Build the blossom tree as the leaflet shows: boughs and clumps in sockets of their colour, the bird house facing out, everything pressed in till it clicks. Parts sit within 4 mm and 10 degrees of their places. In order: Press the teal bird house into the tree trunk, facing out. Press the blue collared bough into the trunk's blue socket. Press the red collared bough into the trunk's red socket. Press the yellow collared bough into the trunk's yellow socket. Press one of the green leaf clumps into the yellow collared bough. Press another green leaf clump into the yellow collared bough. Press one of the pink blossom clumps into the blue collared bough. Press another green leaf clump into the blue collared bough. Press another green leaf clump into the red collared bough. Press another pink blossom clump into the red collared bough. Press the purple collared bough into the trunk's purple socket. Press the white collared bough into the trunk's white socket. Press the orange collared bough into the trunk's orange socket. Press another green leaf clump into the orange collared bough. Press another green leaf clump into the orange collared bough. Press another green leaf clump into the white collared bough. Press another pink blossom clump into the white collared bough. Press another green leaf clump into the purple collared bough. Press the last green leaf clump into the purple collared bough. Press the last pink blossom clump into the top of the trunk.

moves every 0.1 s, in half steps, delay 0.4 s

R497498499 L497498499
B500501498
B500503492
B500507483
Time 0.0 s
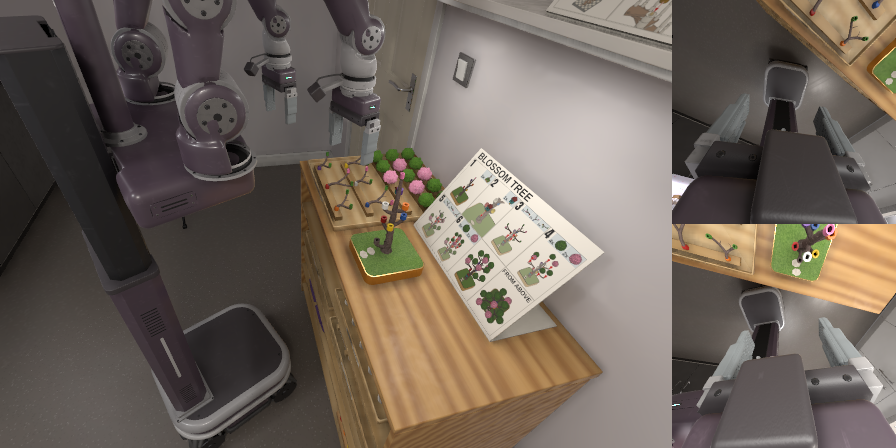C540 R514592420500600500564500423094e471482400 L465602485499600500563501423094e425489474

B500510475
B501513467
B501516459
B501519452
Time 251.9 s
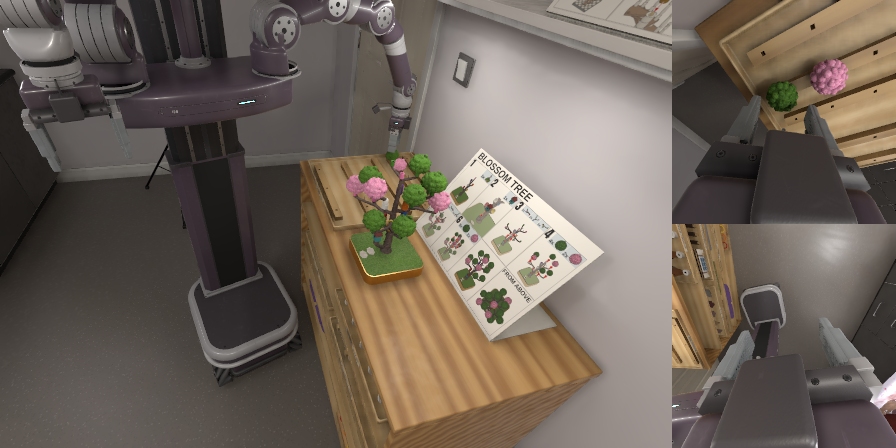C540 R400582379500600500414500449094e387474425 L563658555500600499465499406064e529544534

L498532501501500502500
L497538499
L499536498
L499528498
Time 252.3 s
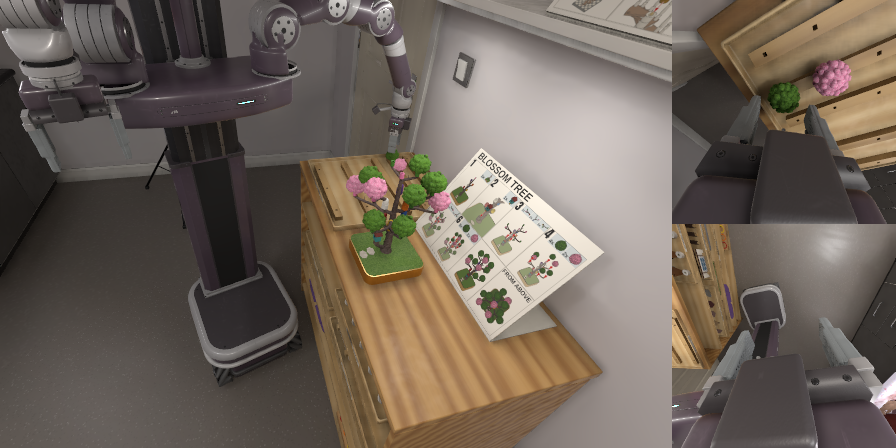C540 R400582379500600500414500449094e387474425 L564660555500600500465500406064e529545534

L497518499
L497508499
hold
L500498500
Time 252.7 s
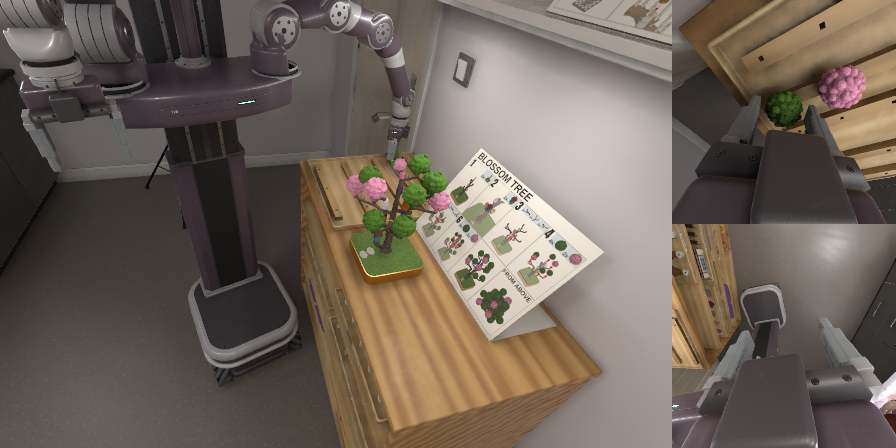C540 R400582379500600500414500449094e387474425 L564668555499600500465500406064e529553533

L500498500500502500460
L498498501500502500460
L497498499500500500460
L497498499500498500490
L497498499500500500490
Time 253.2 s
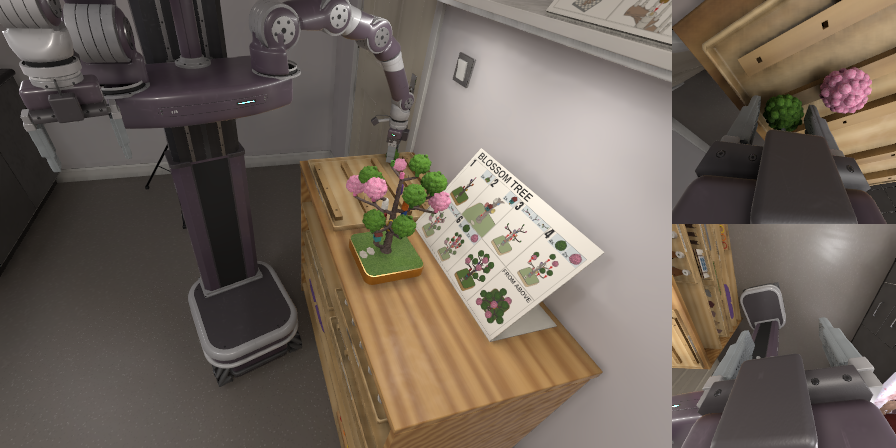C540 R400582379500600500414500449094e387474425 L563669555499600500465500406064e529555533

L497498499500500500490
hold
hold
hold
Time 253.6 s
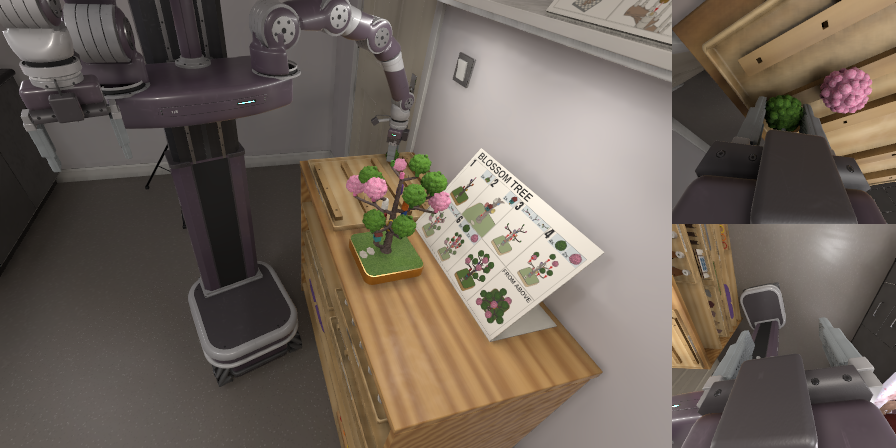C540 R400582379500600500414500449094e387474425 L563669555499600500464500407049e529555533

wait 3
L496498497
hold
hold
L496476497500500500500
L493452495
L474432479
L453422463
L445422451499502503500
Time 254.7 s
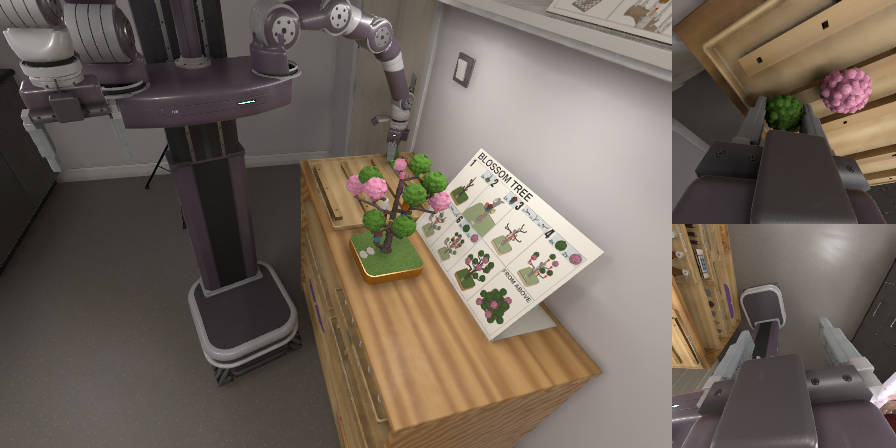C540 R400582379500600500414500449094e387474425 L563669555500600500465500406049e529555533

L447426441500506504500
L451430435500508504500
L455432431499508503500
L463432424497510504500
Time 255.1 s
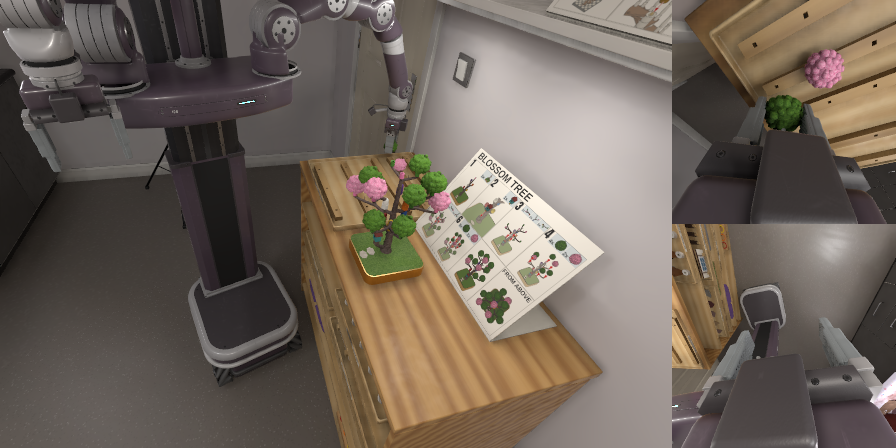C540 R400582379500600500414500449094e387474425 L558656551501600501465501406049e528537532

L468434420498510505500
L472436416500510504500
L478438413499512503500
L481440411498514501500
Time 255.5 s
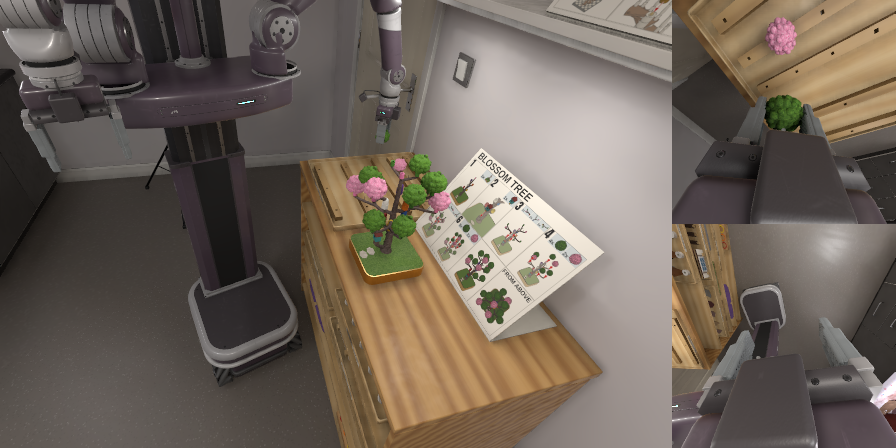C540 R400582379500600500414499449094e387474425 L546638535499600502459501409049e523513521

L487442409498514501500
L492444406498514501500
L496446404498516501500
L500448404497516499500
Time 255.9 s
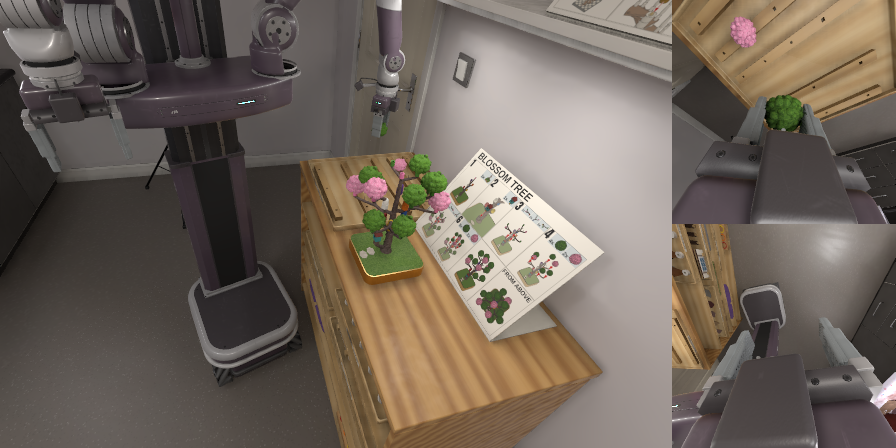C540 R400582379500600500414499449094e387474425 L541626519498600503452501412049e519502510

L505450404497518499500
L508452403497518499500
L510454402497518499500
L511456399496518497500
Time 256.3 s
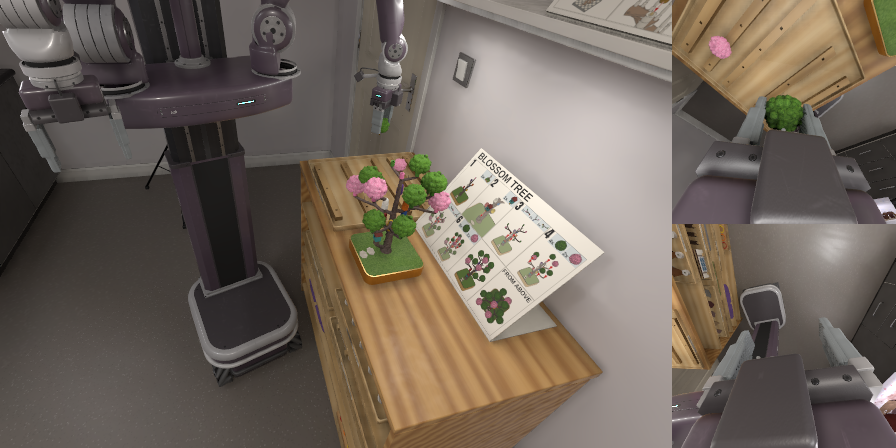C540 R400582379500600500414500449094e387474425 L539612496498600504441502419049e510490492

L510458402496516497500
L509458400497516499500
L508460398497514499500
L502468403497510499500
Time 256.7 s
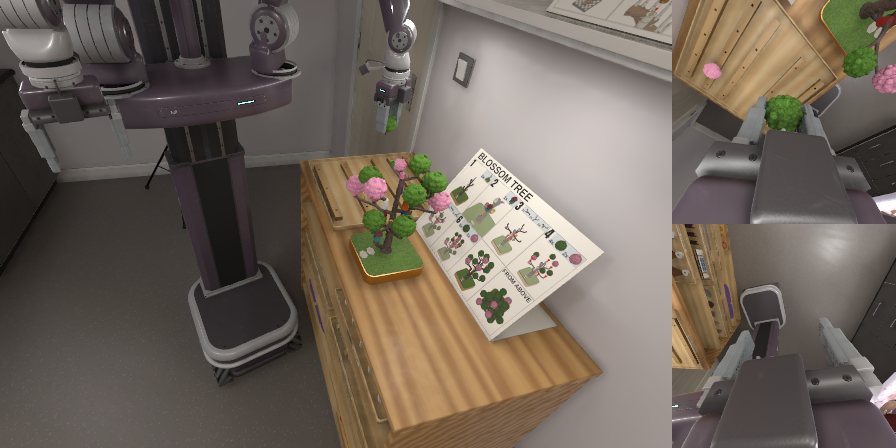C540 R400582379500600500414500449094e387474425 L541602475500600504431503428049e504484481

L499474411
L496486433
L496496455
L498498479
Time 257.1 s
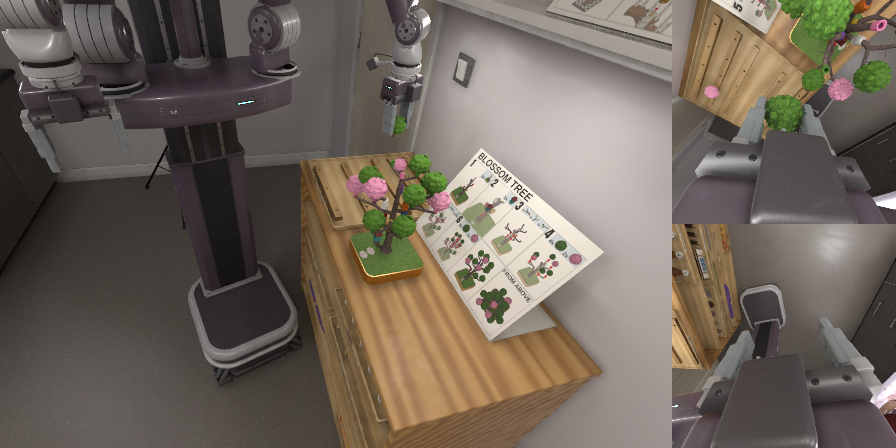C540 R400582379500600500414500449094e387474425 L543594453502600503424504436049e500483472

hold
L498498501
hold
hold
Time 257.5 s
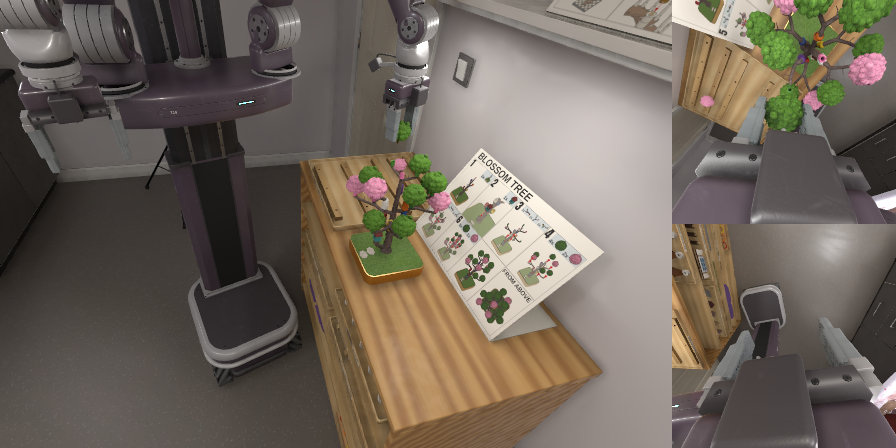C540 R400582378500600500414500449094e387474425 L542592440502600503423504437049e500484467

hold
L499498503
L500498504
hold
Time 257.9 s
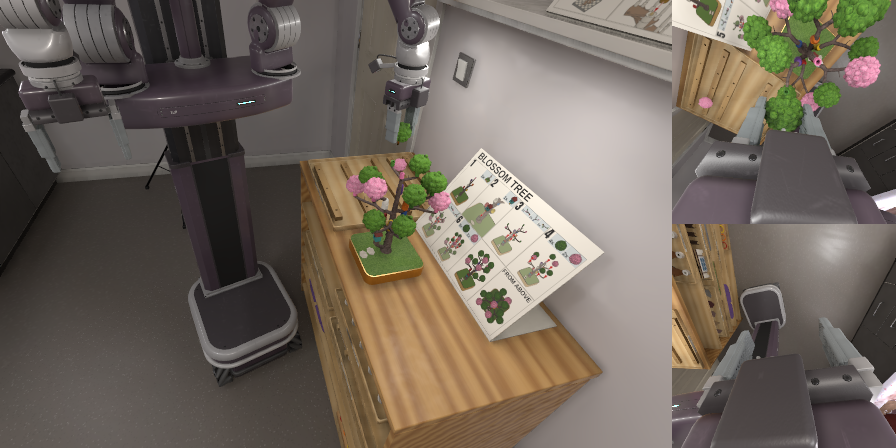C540 R400582378500600500414500449094e387474425 L542591440502600502423503437049e500484467

hold
hold
L498498501
hold
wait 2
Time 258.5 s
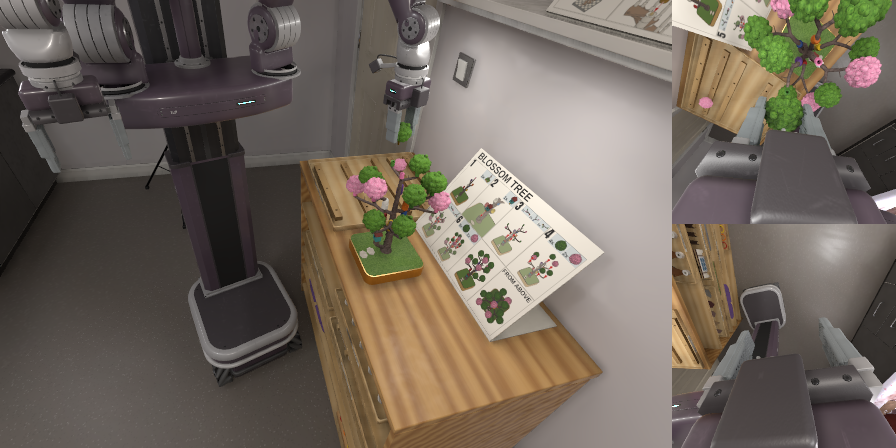C540 R400582378500600500414500449094e387474425 L542591440502600502423503437049e500484467

hold
L495516503
L492534502503500501500
L494542501
L496540500
L496532502
L497524504
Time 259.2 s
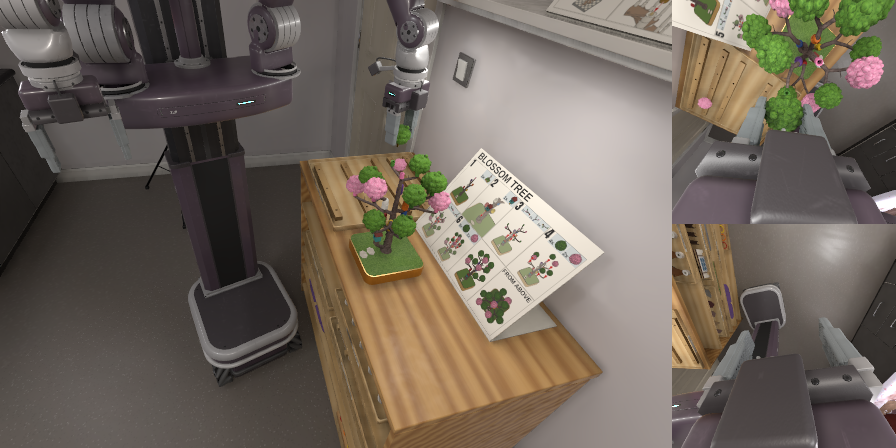C540 R400582379500600500414500449094e387474425 L542595440502600503423504437049e502486466

L497520504
L498520501
L499522503
L499520503
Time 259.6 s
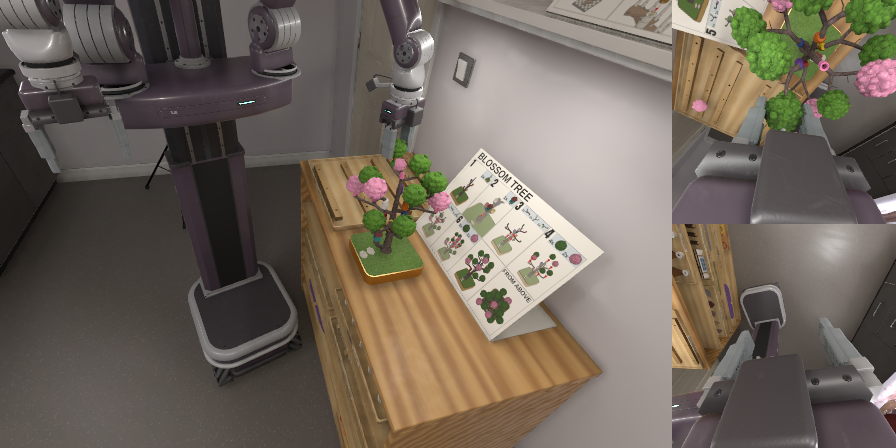C540 R400582378500600500414500449094e387474425 L541603440502600504423504437049e505490463

L499520503
hold
hold
L499506503
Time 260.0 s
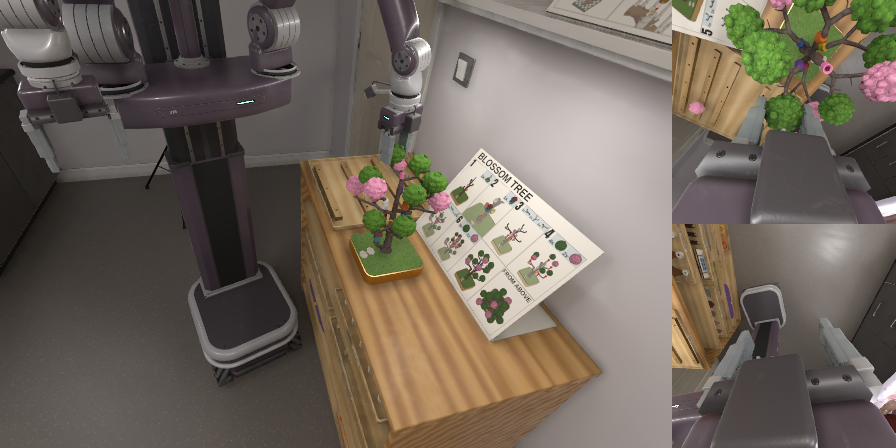C540 R400582379500600500414500449094e387474425 L541606440502600503423503437049e506492463

L499496503
L497492504
hold
hold
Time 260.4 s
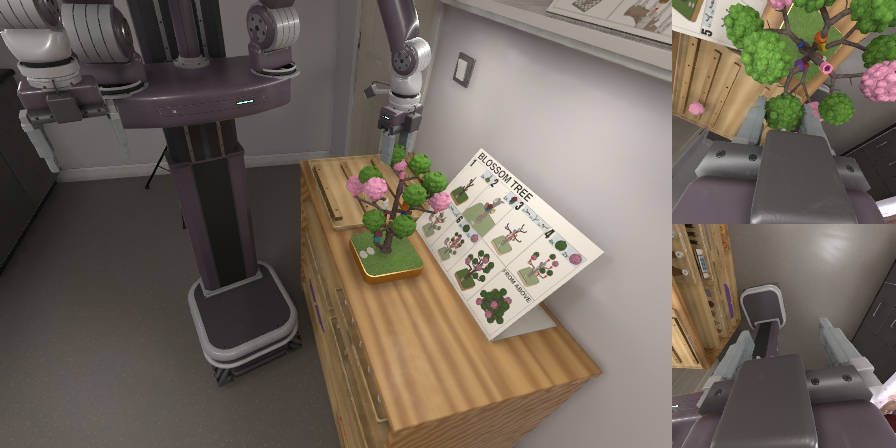C540 R400582379500600500414500449094e387474425 L541606440502600503423503437049e506492463

L497492504502500499515
hold
hold
hold
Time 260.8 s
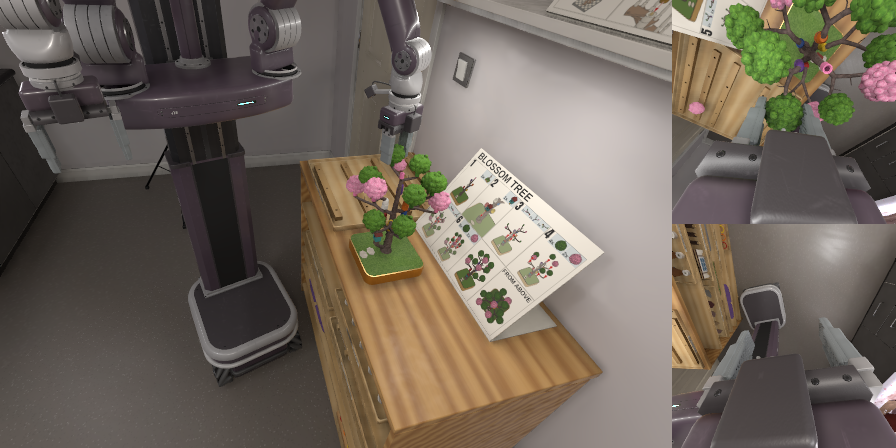C540 R400582378500600500414500449094e387474426 L541606440502600503423503437049e506492463

L500496500
L499480498
L497460504498502501500
L492446530498512501500
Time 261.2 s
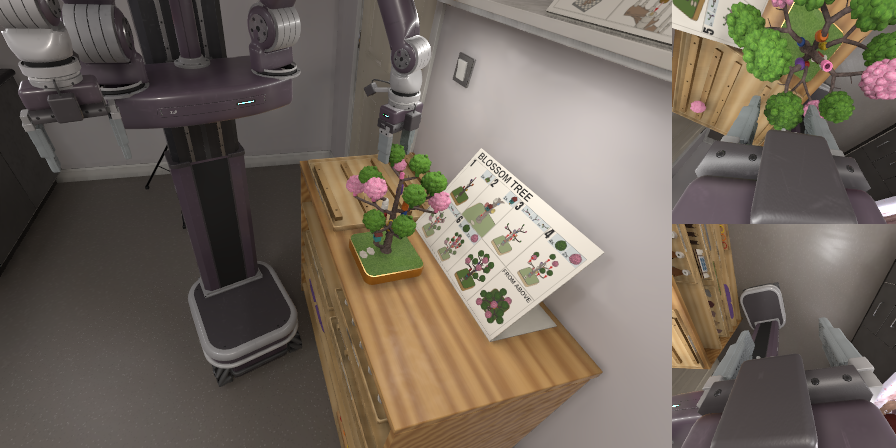C540 R400582379500600500414500449094e387474425 L541605441502600504423504437064e505491463

L487442560500522500500
L485460583500526500500
L484484596501528502500
L484500601502528504500
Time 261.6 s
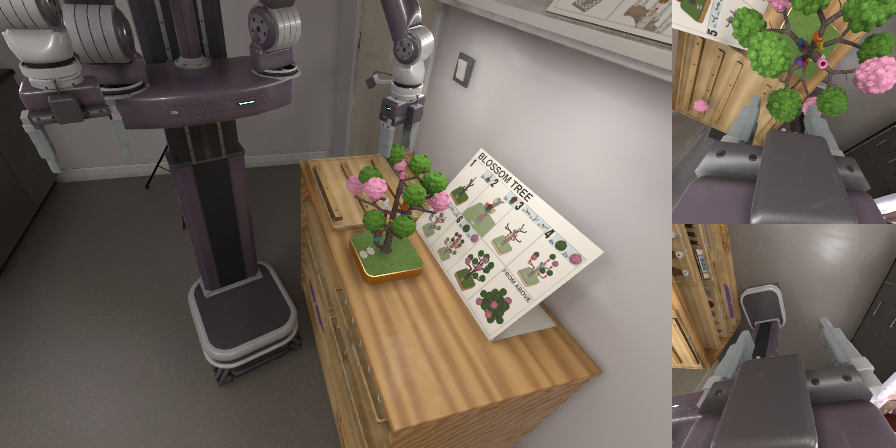C540 R400582378500600500414500449094e387474425 L541599441502600503421503438064e503489465

L485512603504530503500
L484520601503532501500
L484526601501534502500
L486530600501534502500
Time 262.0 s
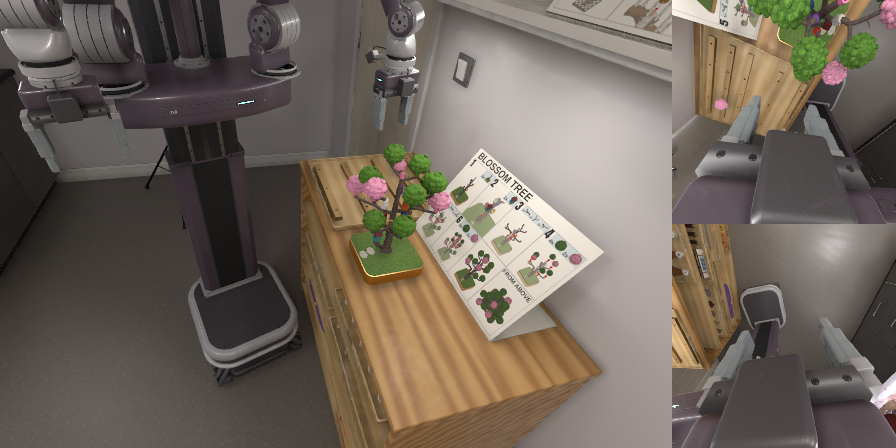C540 R400582379500600500414500449094e387474425 L538592460502600502410503456064e497481476

L488536599503532501500
L492542597503532501500
L494546594503534501500
L498550592503532501500
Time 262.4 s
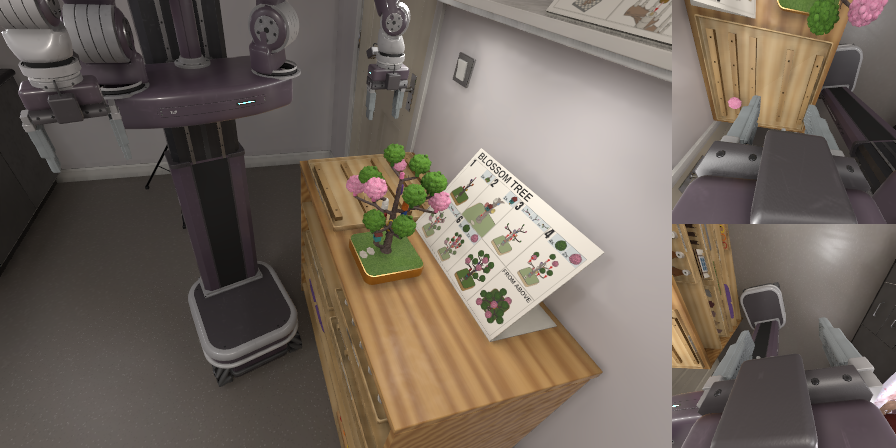C540 R400582379500600500414500449094e387474425 L535597484500600500402501482064e498480489

L502554590503532501500
L506556586503530501500
L511558583504528498500
L517562581504528498500
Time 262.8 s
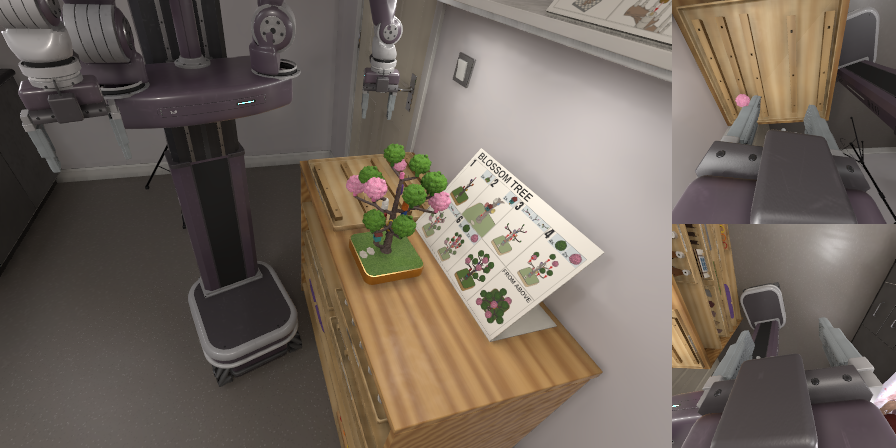C540 R400582379500600500414500449094e387474425 L535608504500600500400500507064e506486500

L521564576502528499500
L528568571502526499500
L536570565504524498500
L545570556503524496500
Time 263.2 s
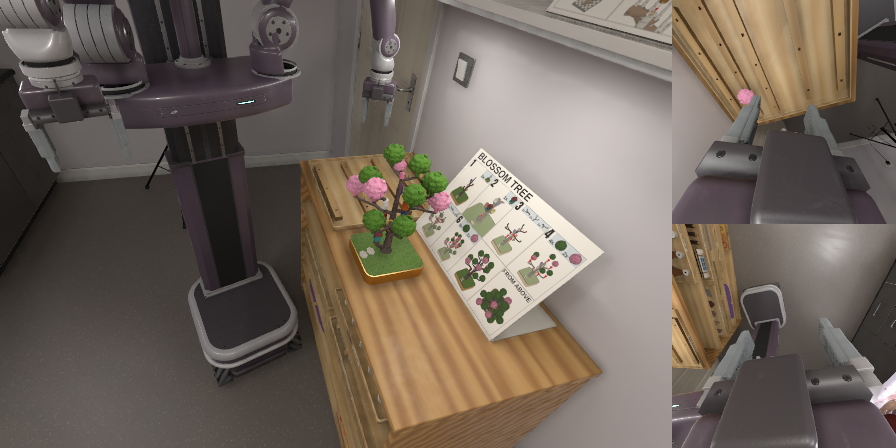C540 R400582379500600500414500449094e387474425 L538621522499600500404499529064e515498513

L552572548501524497500
L559570534502520499500
L565570520502518499500
L567562501503512496500
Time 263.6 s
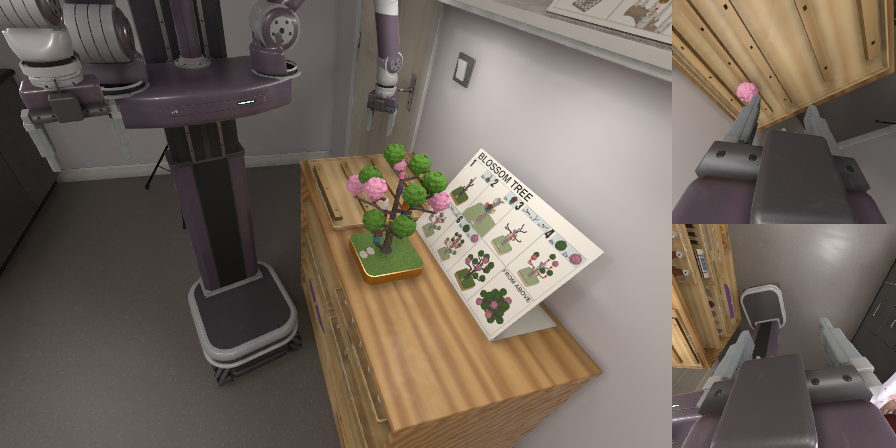C540 R400582379500600500414500449094e387474425 L545634535499600500411499545064e520510522

L566554484
L549538478
L532522480
L516510488
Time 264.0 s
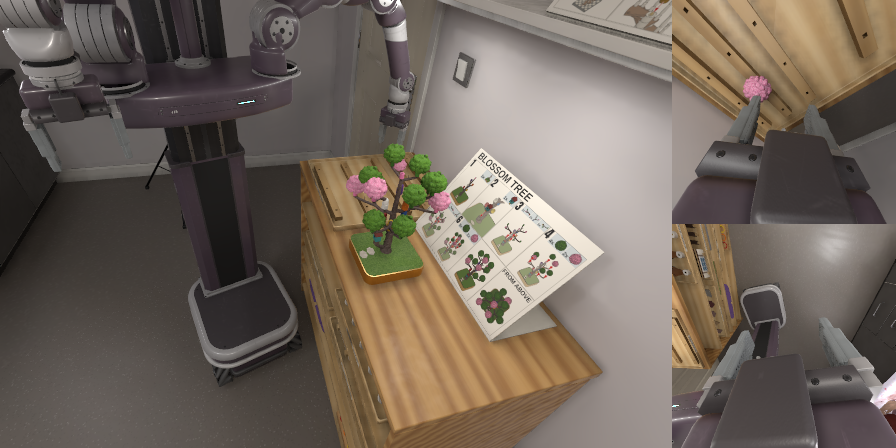C540 R400581379500600500414500449094e387474425 L560652541499600500419499559064e530533526

hold
L500500500499500498500
hold
hold
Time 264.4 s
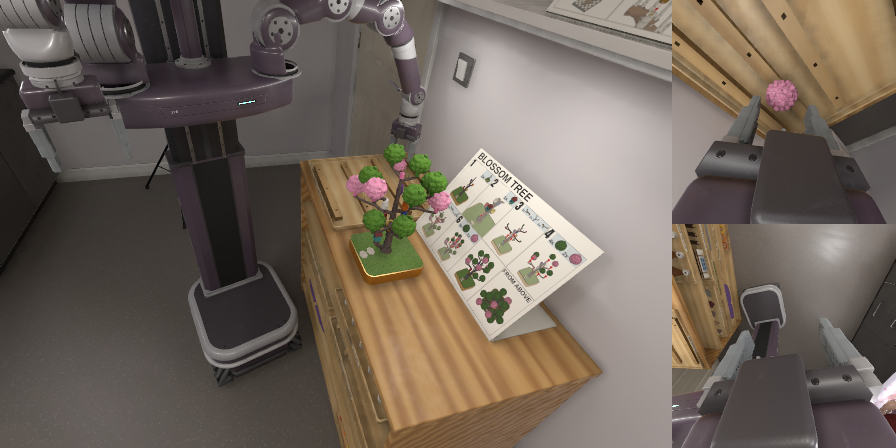C540 R400582379500600500414500449094e387474425 L568658537500600501419499559064e534541522

L496516497
L494532496
L496538497
L497538499
